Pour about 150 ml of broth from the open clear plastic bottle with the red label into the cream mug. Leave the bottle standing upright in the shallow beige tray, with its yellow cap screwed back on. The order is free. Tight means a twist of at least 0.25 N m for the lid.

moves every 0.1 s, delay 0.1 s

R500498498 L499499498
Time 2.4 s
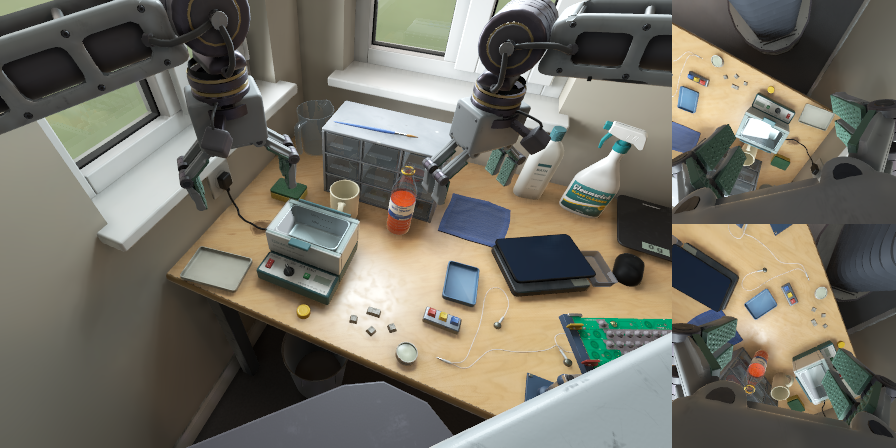C547 R551597362500600500406500465112e629527298 L467586346501600500406501465112e387542284

R499500497500502501500 L500503499500501500500
R498502496499504502500 L502509501500503500500
R497505494497509503500 L505520504500506499500
R496508492496514505500 L507532507499508499500
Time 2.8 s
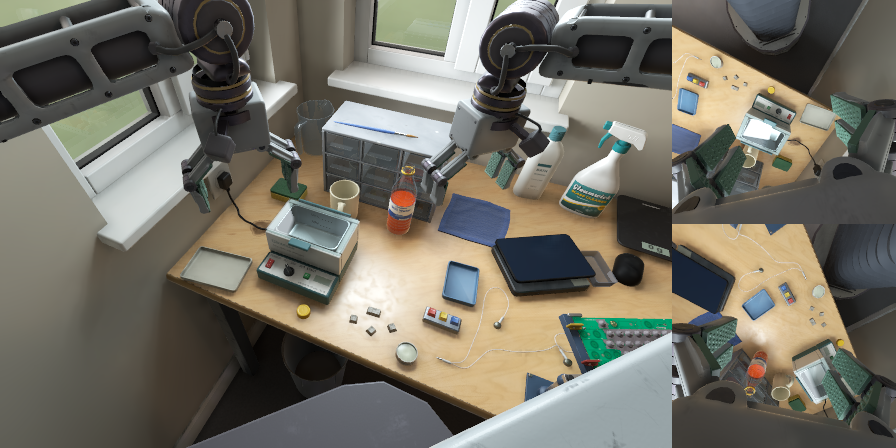C547 R551598361498600499405498469112e629528298 L468589347501600500405501468112e388543285

R495510490495518508500 L508542509499511499500
R495511489494521509500 L510546508500513499500
R496511490494521508500 L509544506500512500460
R497508492496517506500e507524494 L507533504500509500460
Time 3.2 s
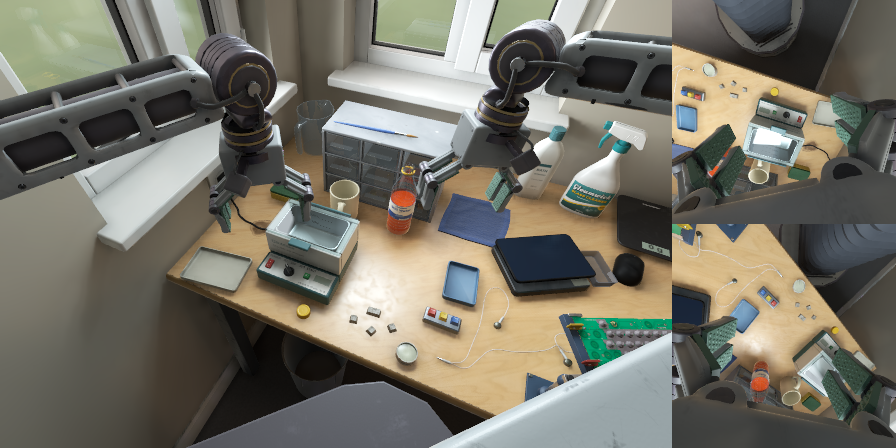C547 R549604358485599493401485497112e633538296 L472607351502600498401502484112e391551287

R497505493497513505500e503505495 L504524502501507500460
R498503494497511504500e501486494 L502520501501506499460
R499503494497510504500e500481494 L502520500500506499473
R499504494497510504500 L503521500500506500500
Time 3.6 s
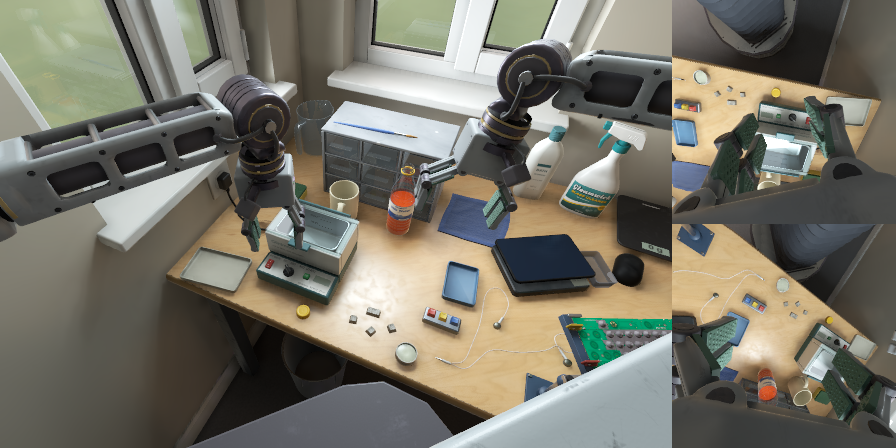C547 R547607356477597492404478518112e634540293 L473618353502600498400502495056e394556289

R499505495496516506500 L506530501501510500500
R499509495493524509500 L508548501501515500500
R498509496492529511500 L509558500501518500500
R498508498492530512500 L509559498501519501500
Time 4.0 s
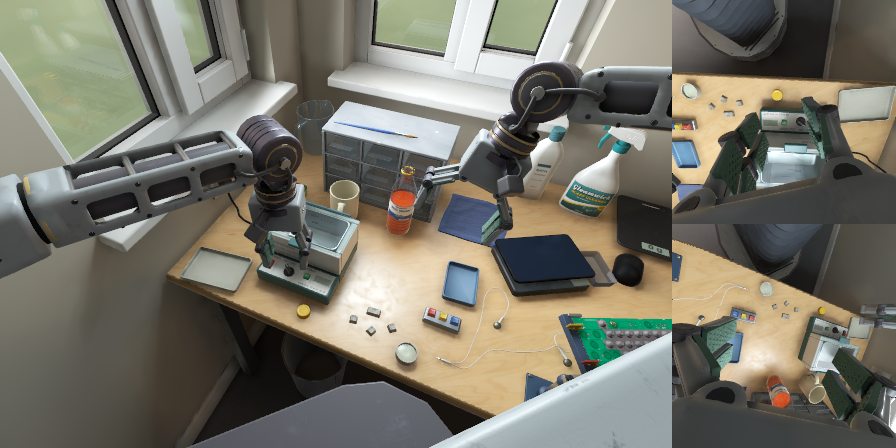C547 R547610355464593493416471546112e634532288 L477635354501600498401502512056e398563290

R499507500493530512500 L508554496502518501500
R500507502493530512491 L506547495502516500500
R500507504493529512500 L504535495502512500500
R501506506494529512482 L502522497501508500500
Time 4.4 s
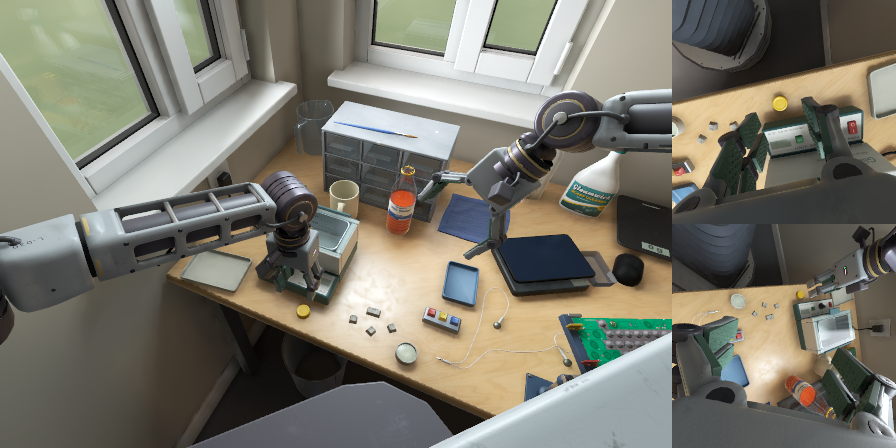C547 R546615356447585503450466580106e634524282 L480658352500600499407501536056e403573291

R502506509494529513500 L501511498501505500500
R502507511495529514500
R502507513496529514500 L500499498
R502508515497529514500
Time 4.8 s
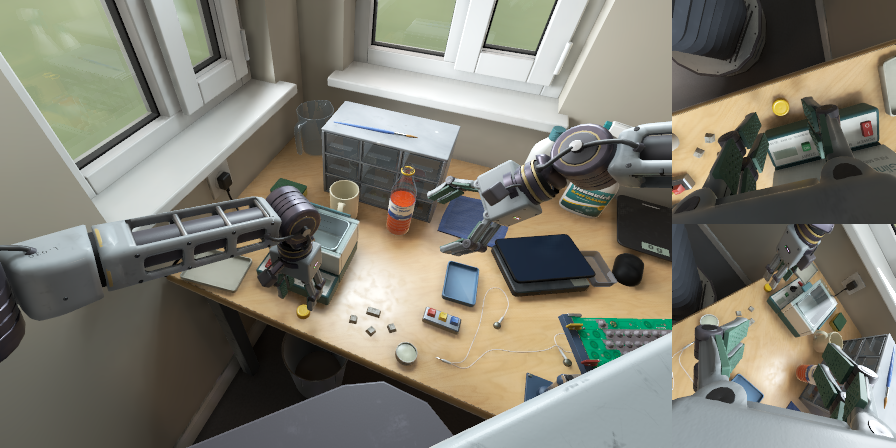C547 R547618360436574522496468595093e635523278 L481663352500600500409500542056e405576291

R501509518499530514500
R500510520500530514500
R498510523502529515500
R495510527504529515500
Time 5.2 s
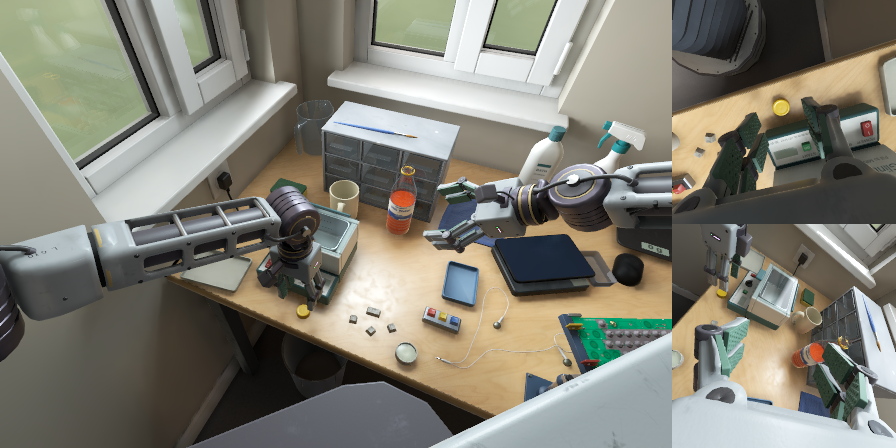C547 R548623369437561549543475587093e637528278 L481663352500600500409500542056e405576291

R492510529507528513500
R490510530508527511500
R488509530509526510500
R487508529509525509500
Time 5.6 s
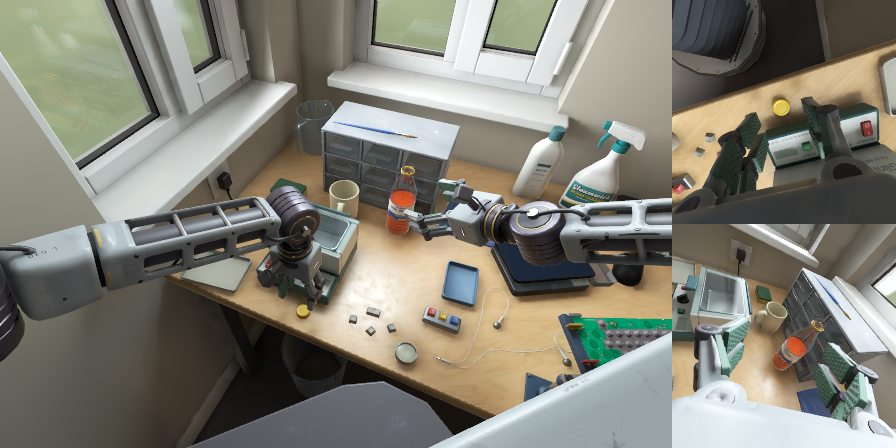C547 R545628382453544577578479559093e638544284 L481663352500600500409500542056e405576291

R487508526508524509500
R487509523507524508500
R488509520507525507500e474552532
R489511516506525507500
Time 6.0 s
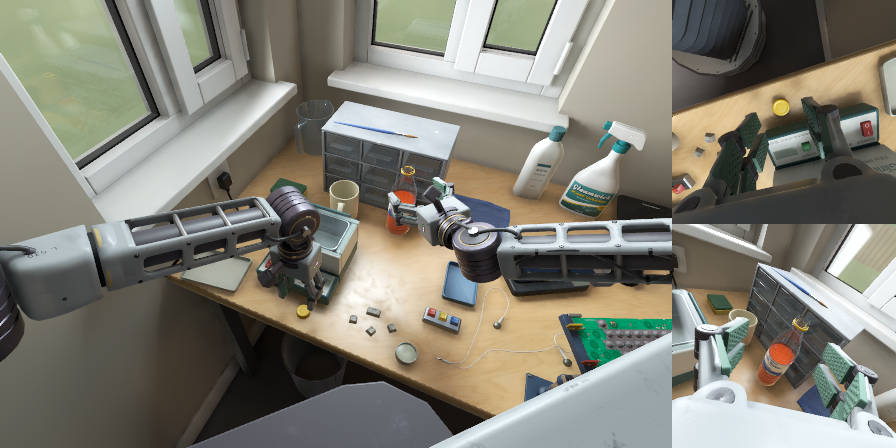C547 R541633393479530593596486526093e633565297 L481663352500600500409500542056e405576291

R489512512505526507500
R491515506502525507500
R493514502501523506500
R495512499501519505500
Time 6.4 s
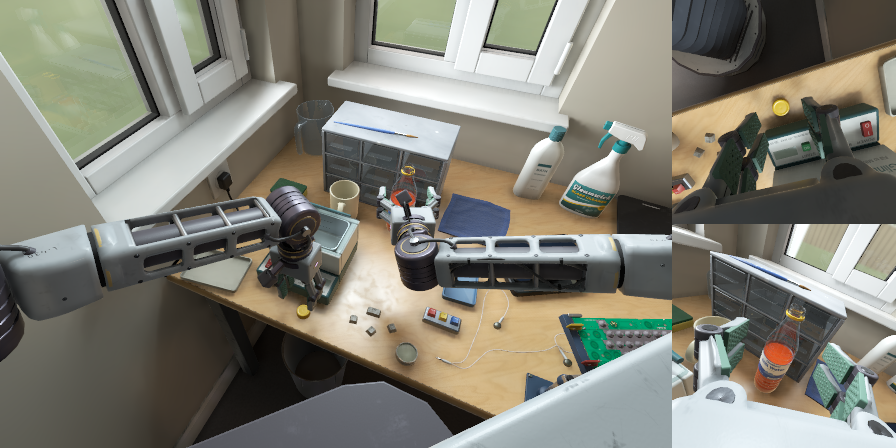C547 R538639398512525596599496489093e620585308 L481663352500600500409500542056e405576291

R496509498500513503500
R498504498500508502500
hold
hold
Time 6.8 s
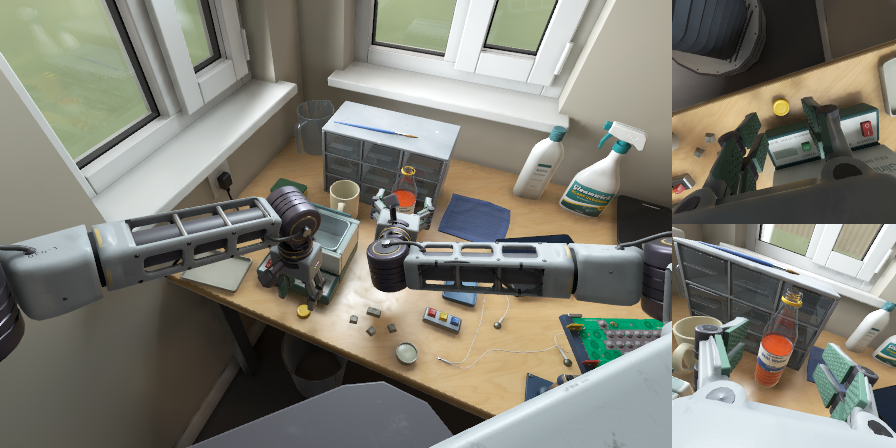C547 R537644398527526593596500472093e611595311 L481663352500600500409500542056e405576291

hold
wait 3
R499496498 L499498498
L499497498
hold
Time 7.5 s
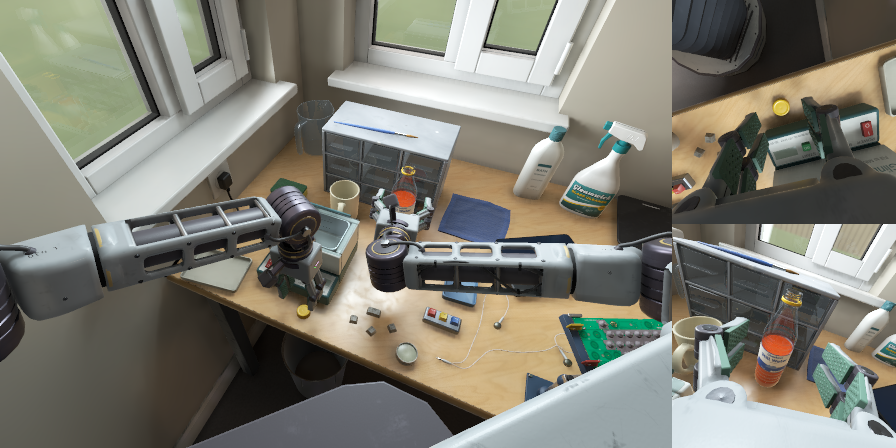C547 R537643398527526593596500472093e610595311 L481663352500600500409500542056e405576291

hold
L499499498500500500496
R500501502 L500503498
R501505505 L500509498500500500494
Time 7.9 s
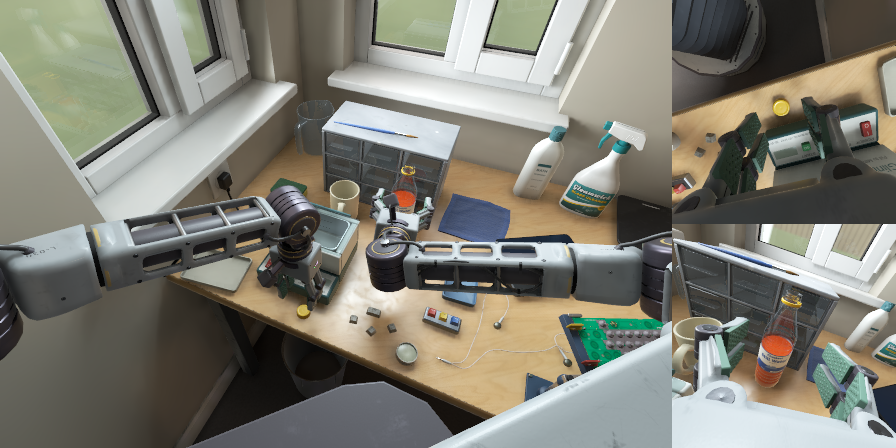C547 R536643398527526593596500472093e610595311 L481662352500600500409500542056e405576291

R502510510 L501516498
R503515515 L501522497
R503518520 L501524497
R504519522 L500523498
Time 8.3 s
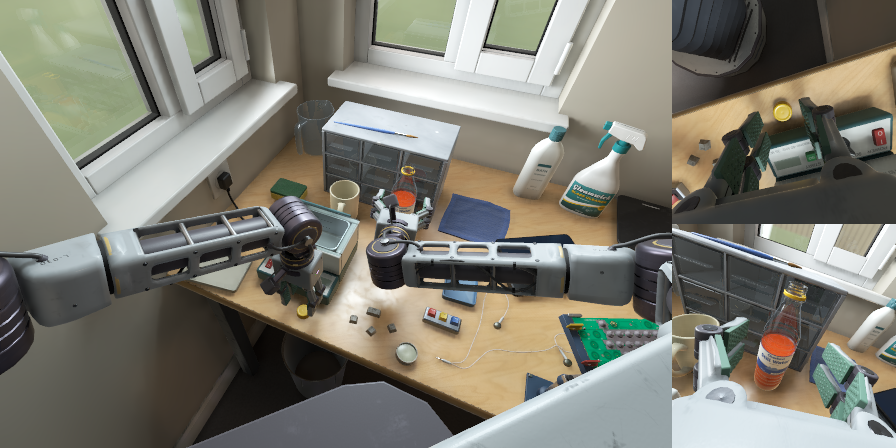C547 R537648402527526593596500472093e608597312 L481669351500600500409500542050e407579291

R505517520 L500518498
R504514518 L500512498
R504509515 L500506498
R503505511 L499503499
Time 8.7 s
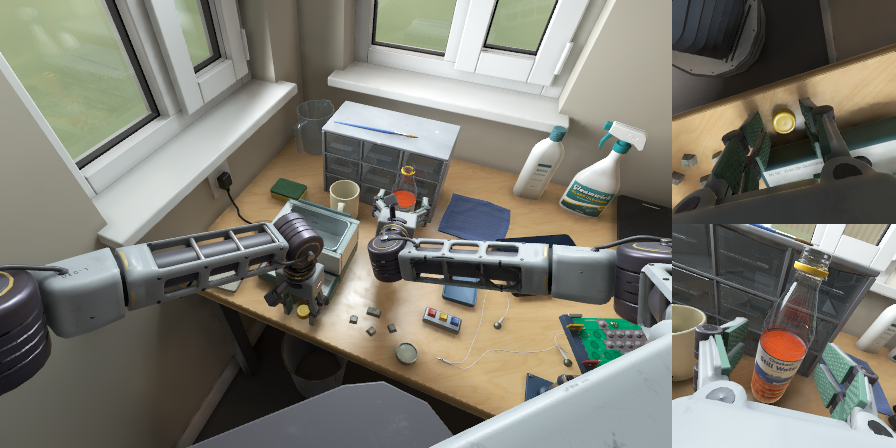C547 R540656412527526593596500472093e604599313 L482678351500600500409500542050e409583290

R502503507
R501501504
R500499501
hold
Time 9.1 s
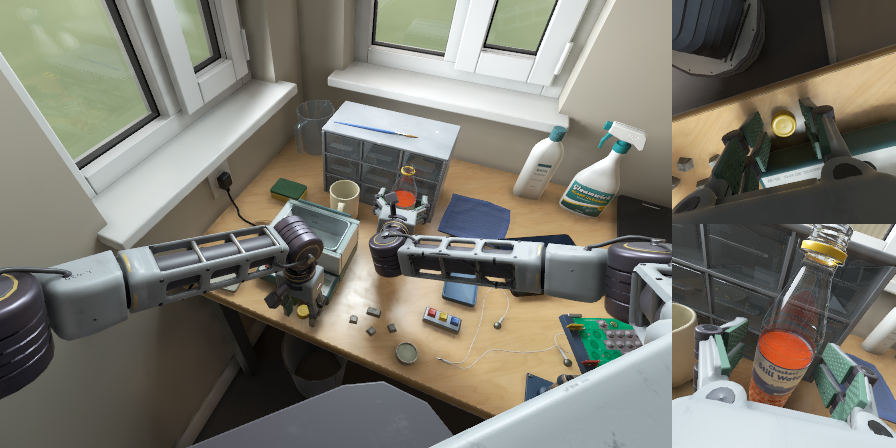C547 R541658416527526593596500472093e603600314 L482679351500600500409500542050e410584290

hold
R500498498500500500462 L500498499500500500471
hold
hold
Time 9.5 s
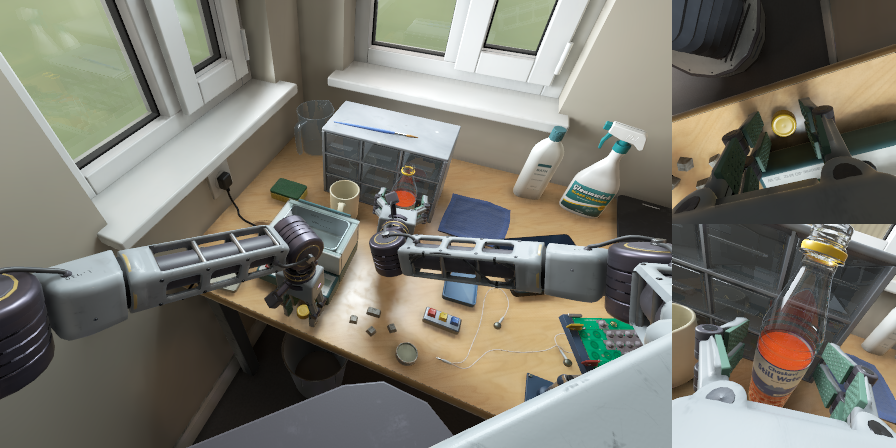C547 R541658416527526593596500472089e603600314 L482679351500600500409500542046e410584290

R499498499
hold
hold
hold
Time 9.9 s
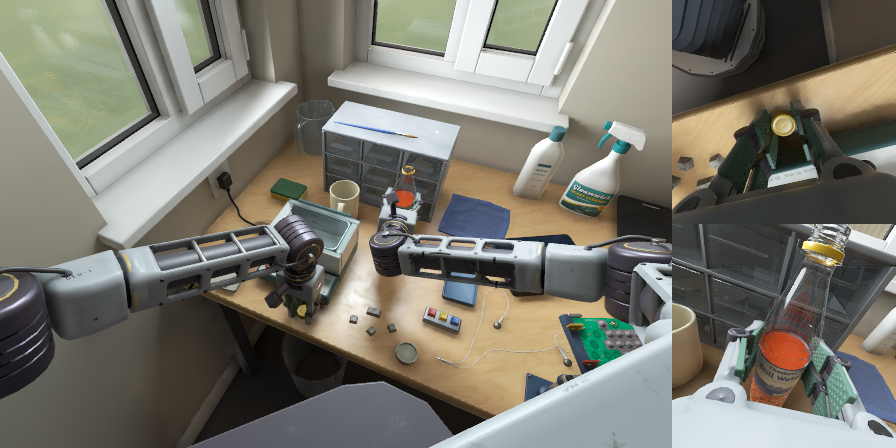C547 R541658416527526593596500472058e603600314 L482679351500600500409500542029e410584290

hold
R499495498e499497504 L499494498
R499490497 L499488498
R498479495 L499479499500499500500
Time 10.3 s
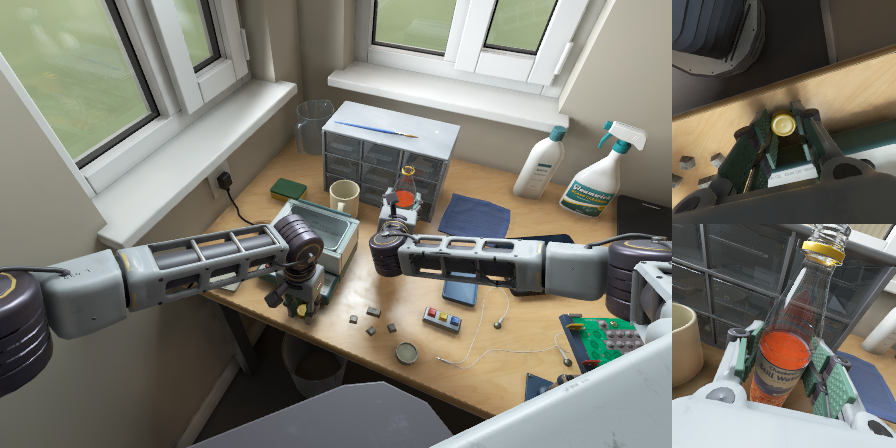C547 R541658415527526593596500472058e603599314 L482678351500600500409500542029e409583290

R497468494 L499471500500497499500
R496457492 L500461502501492497500
R496452492500500499500 L499454504501486496500
R494453494499498498500 L498449507502479495500
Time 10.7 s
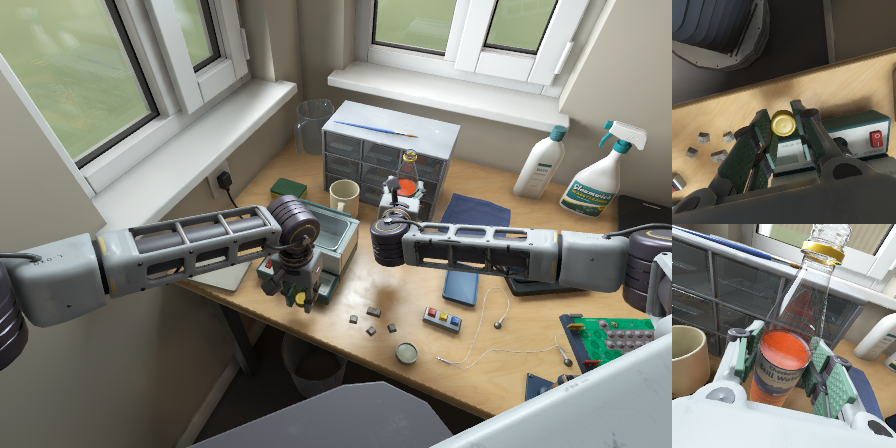C547 R539644413527527593596500472058e607595314 L482664352503600501406502534029e405578290

R492459497498496497500 L497449510502474493500
R489470500496493495500 L496454514501470491500
R486480502493491493500 L496461516501468490500
R484488503492489492500 L495470520500467490500
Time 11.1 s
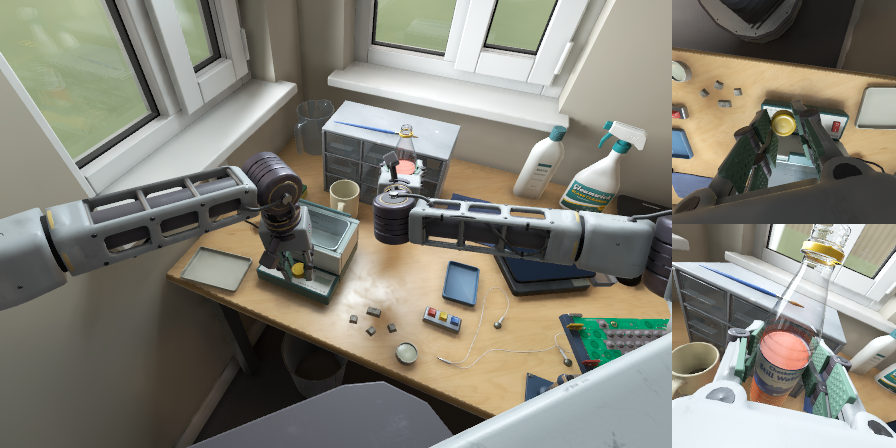C547 R536630412522531593598493480058e611589315 L480644357512599506401513495029e398571289

R483491504491488491500 L494478521499467490500
R483494504490487491500 L493484522499467489500
R483493504490487491500 L494486523499467488500
R482494504490487491500 L493487523497467487500
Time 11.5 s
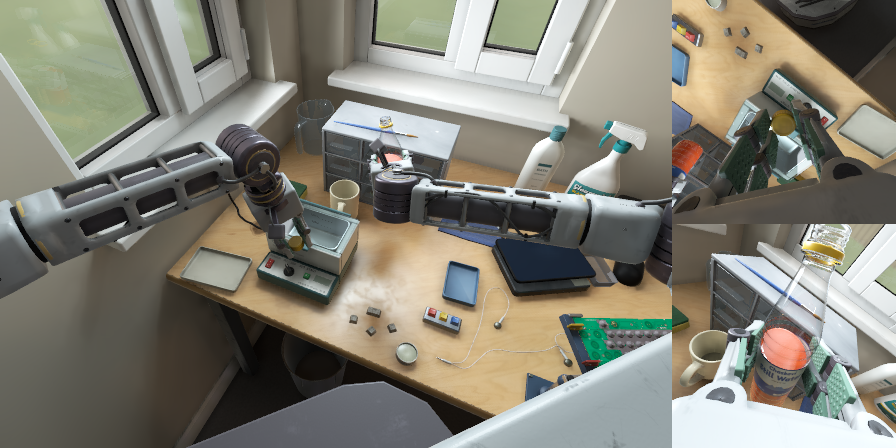C547 R529628415510542590598479499058e611585317 L478636367523597512418526449029e395570287

R483495503490488490500 L494488523496468486500
R486499502490489490500 L493489523495468486500
R490504500490491489500 L493490523494468486500
R496512498489493488500 L494490523494469485500
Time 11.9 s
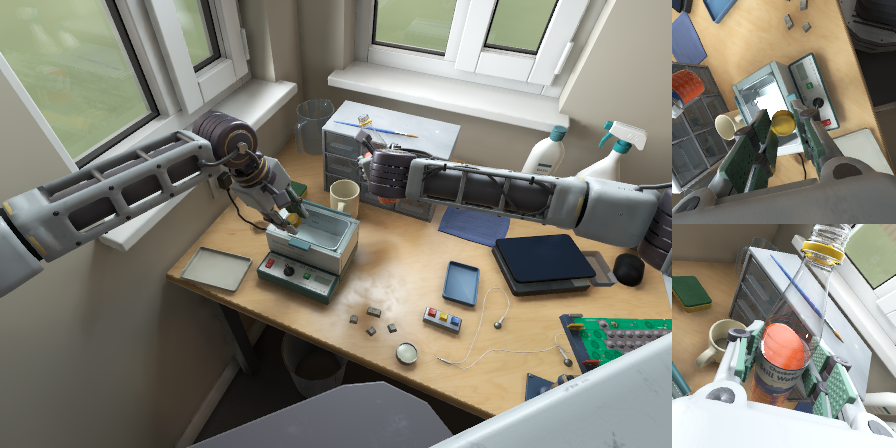C547 R523628416502555584592466520058e610582320 L476631377535592519457533416029e394573286

R501519495489496487500 L494492522493470485500
R506525493490498486500 L494493522492470484500
R508530491490499485500 L494494523491470483500
R510530492490500484500 L494495523490471483500
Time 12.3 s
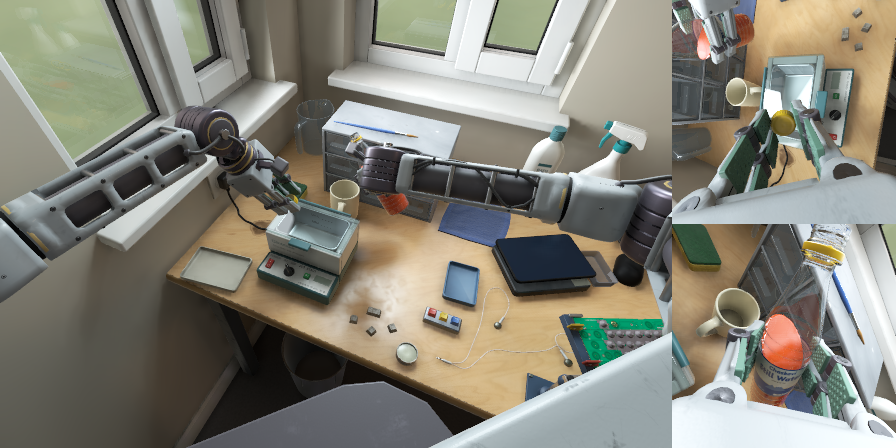C547 R524638415510566574583453531058e606582323 L473628388545586525506525403029e395576286

R509529492490501484500 L493496523489472483500
R507526493490501485500e479505511 L493496522488472482500
R506523493490500486500 L493497522488473482500
R506517494491500487500 L494498520489476483500
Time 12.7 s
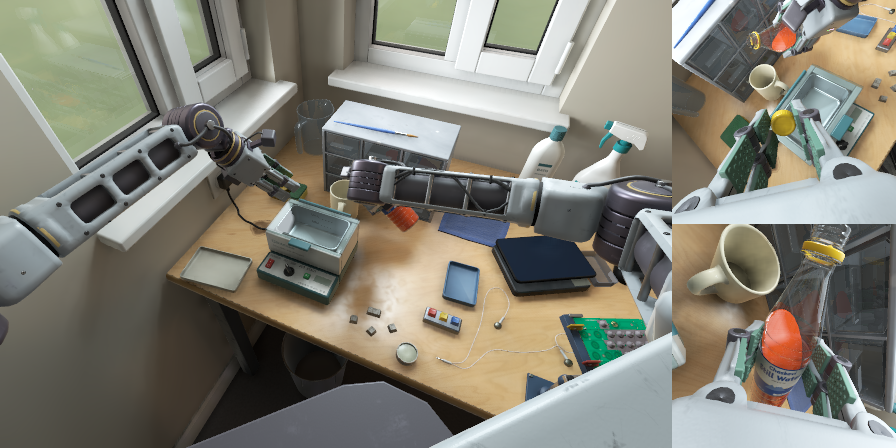C547 R527651412526573563571441539058e599585326 L471628398555578531549500413029e399579287

R505515494492500487500 L495498516490480485500
R503512496493500489500 L496498510493486490500
R502510497494500491500 L497498506496491494500
R502506497496500493500 L499497502498496497500
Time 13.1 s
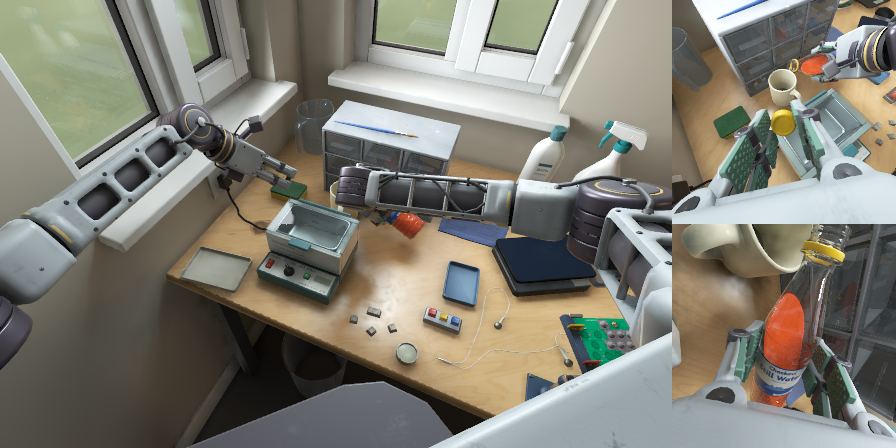C547 R529658411538574555560435546058e592587329 L469628405560572535567478430029e403581288

R501502497497500495500
hold
R500498498
hold
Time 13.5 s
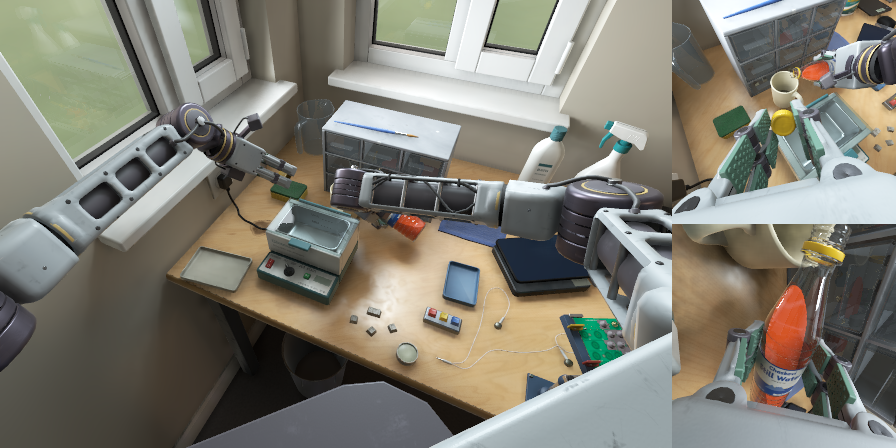C547 R530660410542574552557434549058e588588330 L469628406561571536569476431029e404581288

hold
hold
hold
R499497498500500499500
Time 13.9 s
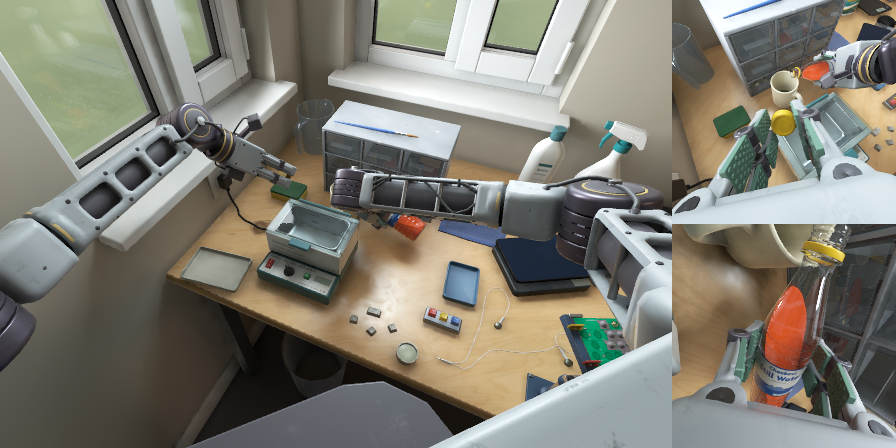C547 R530660410542574552557434549058e588588330 L469628406561571536569476431029e404581288

L500498497
hold
R500497499
hold
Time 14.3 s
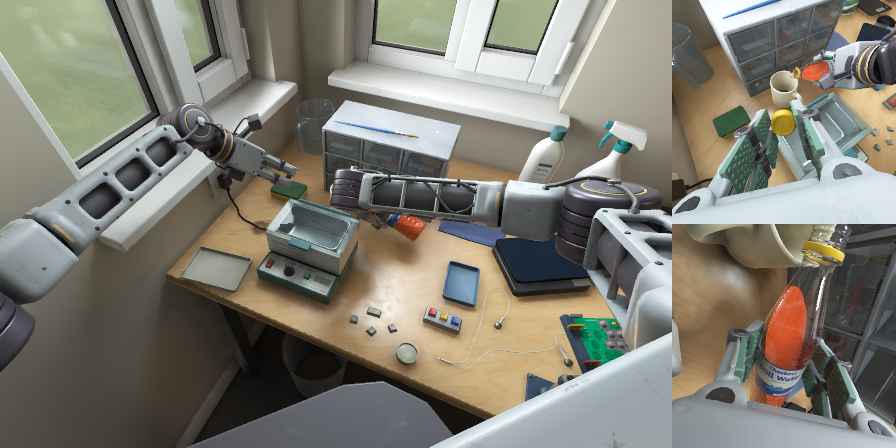C547 R530660410543574552556433549058e588588330 L469628406561571536569476431029e404581288

hold
hold
R500496499500500499500
R500495499499500498500
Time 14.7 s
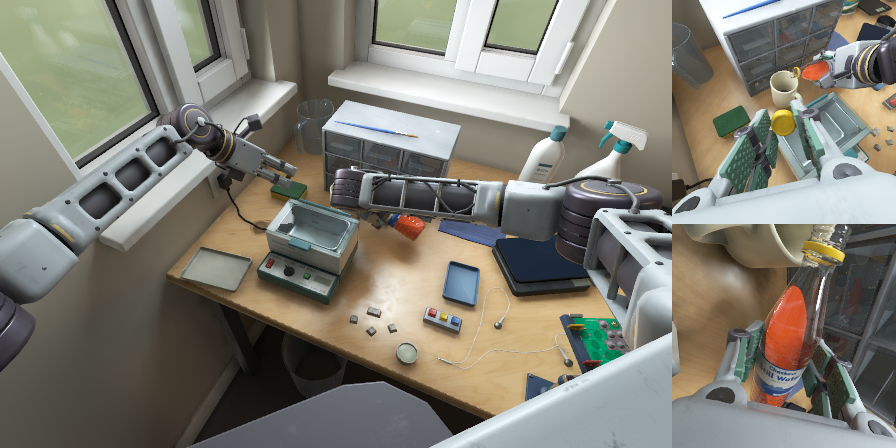C547 R530660410543574552556433549058e588588330 L469628406561571536569476431029e404581288

R500495500498500498500
R500494500498500497500
R500493500498500496500
R500493499498500496500
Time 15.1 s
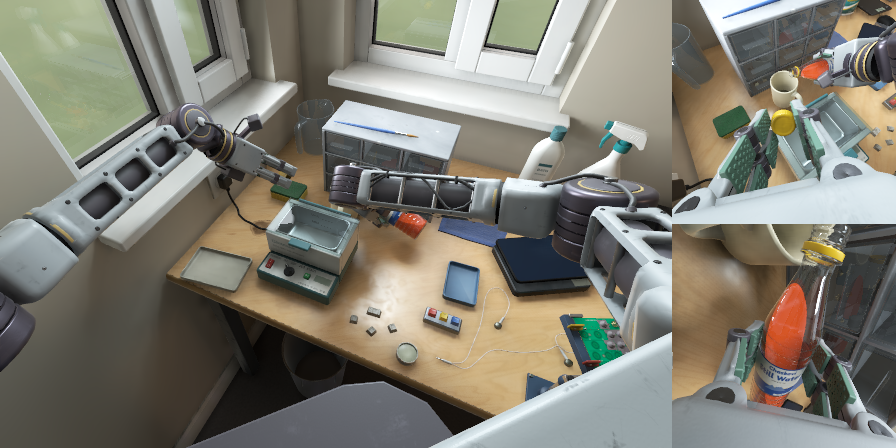C547 R530659411545574550554433551058e587588331 L469628406561571536569476431029e404581288

R500492499498500495500
R500492498497500495500
R500492498497500495500
R499493498497500495500
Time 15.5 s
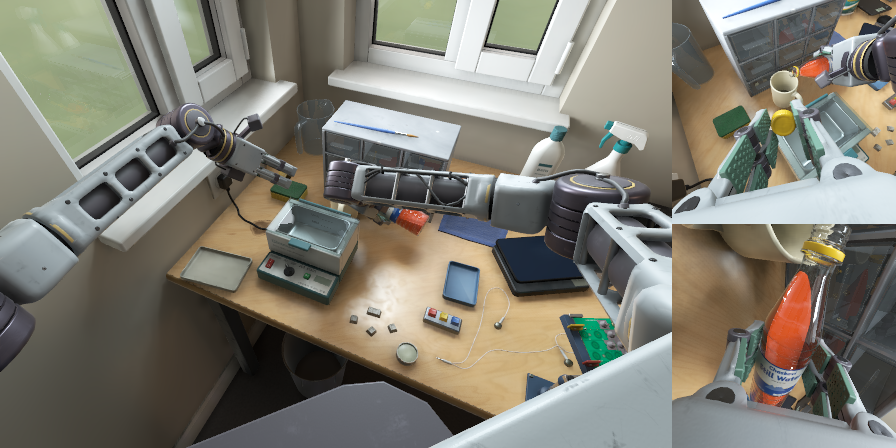C547 R531657411550573547550432553058e585587332 L469628406561571536569476431029e404581288

R499493499497500496500
R500493499498500496500
R500493499498500496500
R499494498498500496500
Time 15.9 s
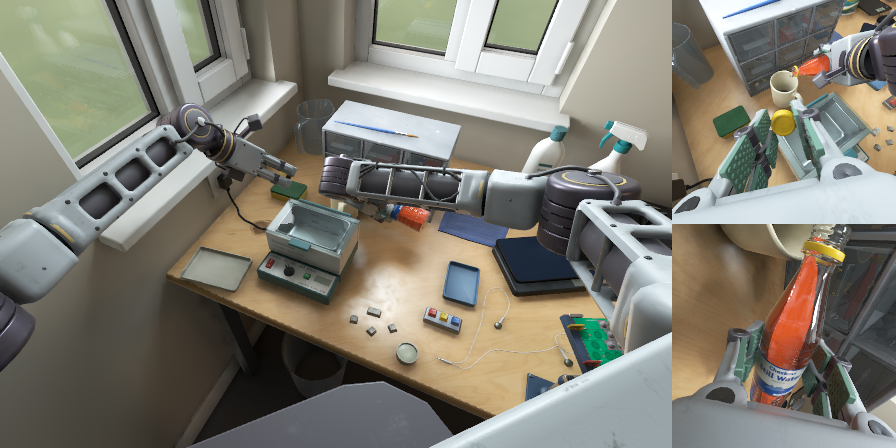C547 R531655411554571544546431556058e582587333 L469628406561571536569476431029e404581288

R499494498498500497500
R500494498498500497500
R500494499498500496500
R499494499498500496500
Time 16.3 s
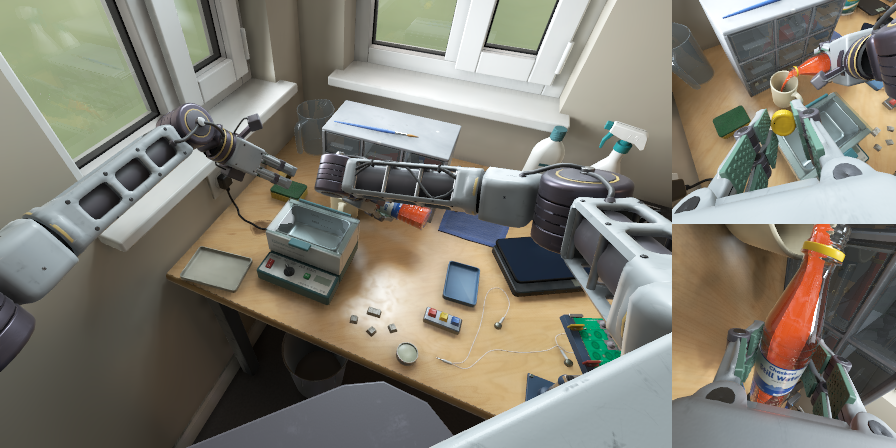C547 R531654411558570542542431558058e580586334 L469628406561571536569476431029e404581288

R499494499498500497500
R499494498498500497500
R499495498498500497500e491495504
Re492493505
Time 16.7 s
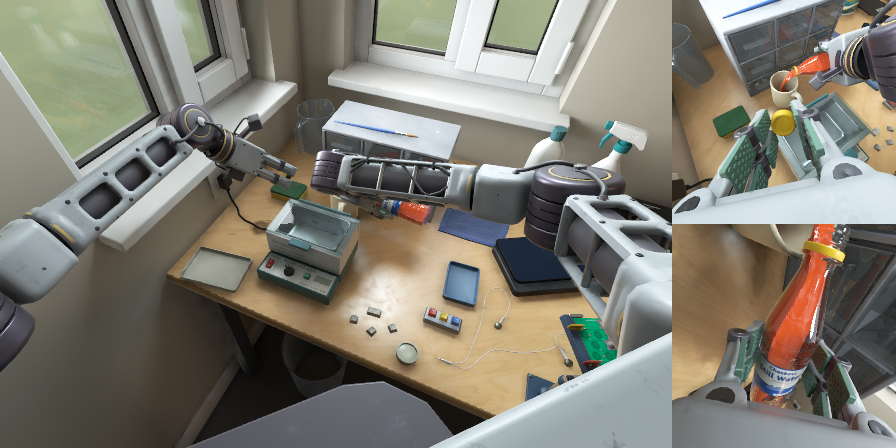C547 R531653411561569539539431561058e578586335 L469628406561571536569476431029e404581288

R500495499500500499500
hold
hold
hold
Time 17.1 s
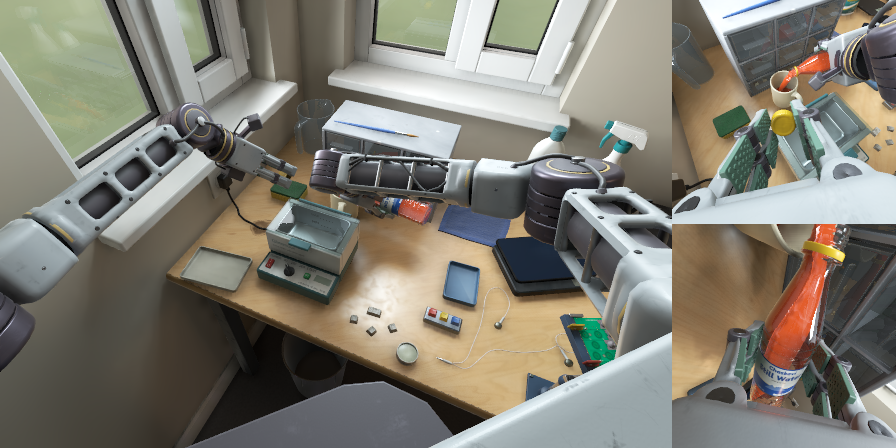C547 R531652411562568539538431561058e577583336 L469628406561571536569476431029e404581288

hold
hold
hold
hold
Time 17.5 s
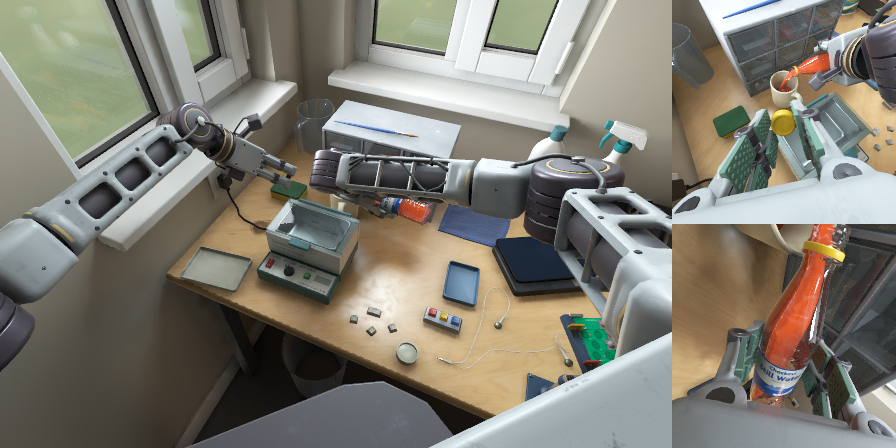C547 R531652411562568539538431561058e577583336 L469628406561571536569476431029e404581288

hold
hold
hold
hold
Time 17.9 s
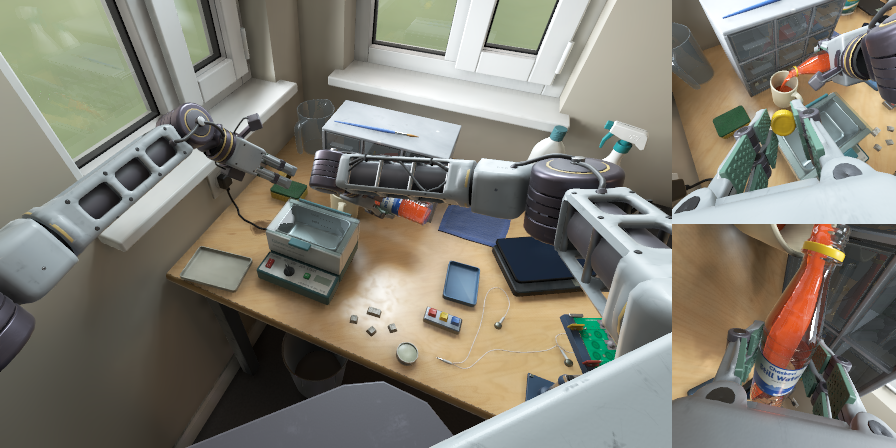C547 R531652411562568539538431561058e577583336 L469628406561571536569476431029e404581288

hold
hold
hold
hold
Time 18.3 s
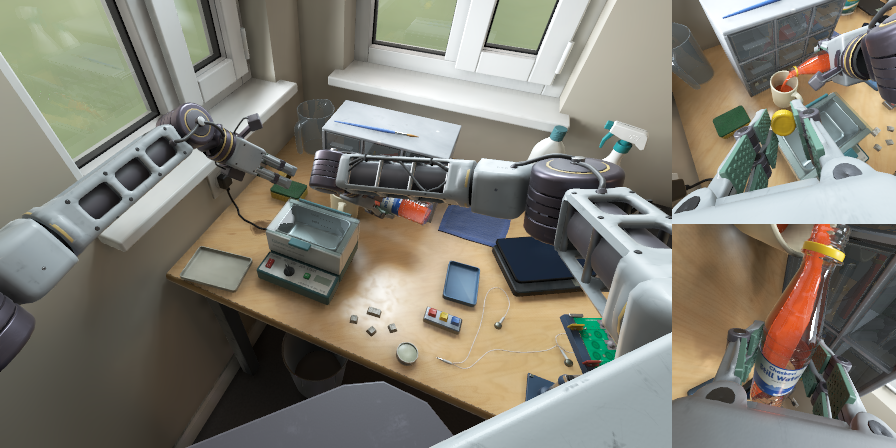C547 R531652411562568539538431561058e577583336 L469628406561571536569476431029e404581288

hold
hold
hold
hold
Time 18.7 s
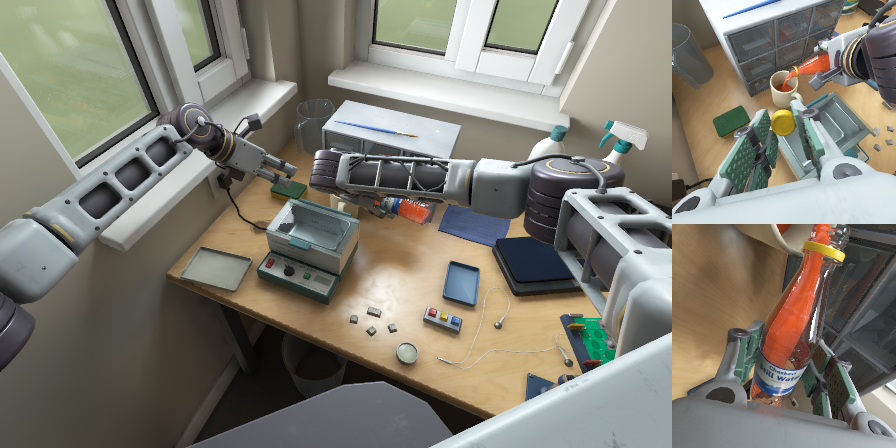C547 R531652411562568539538431561058e577583336 L469628406561571536569476431029e404581288

hold
hold
hold
hold
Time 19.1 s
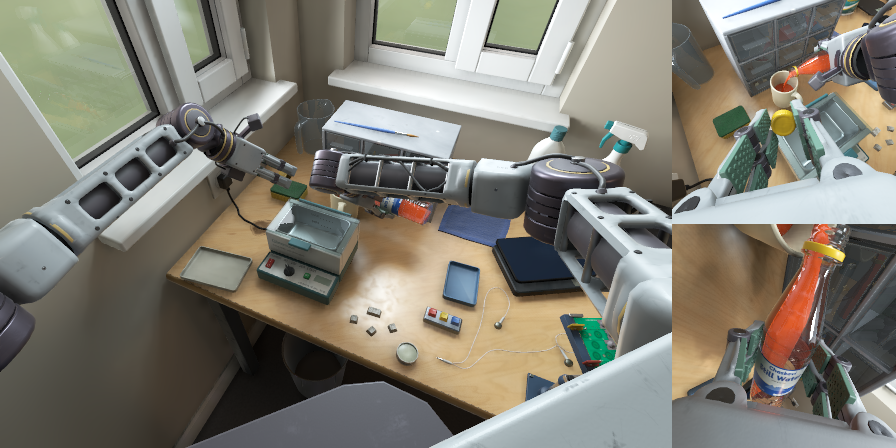C547 R531652411562568539538431561058e577583336 L469628406561571536569476431029e404581288

hold
hold
hold
hold
